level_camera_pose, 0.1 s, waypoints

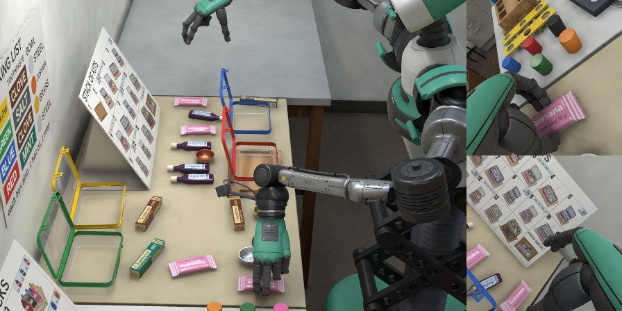R -61 839 1933, -8 100 -2, -94 -9 -33, 96, tips 15 -12 123, 23 106 124, 6 106 125, -10 40 66, -21 39 60. L 74 1058 1177, 0 100 1, 4 -1 100, 40, tips 15 -21 124, 24 -76 125, 6 -75 125, -10 -40 65, -21 -39 59. Base. Camera 1075, 1 54 84, 100 -1 0
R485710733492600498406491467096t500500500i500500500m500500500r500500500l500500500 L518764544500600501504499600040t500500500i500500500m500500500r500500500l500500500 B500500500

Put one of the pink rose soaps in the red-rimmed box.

Rl501499501 L518764544500600501504499600022t502480495i499511498m499510497r500500498l500500498
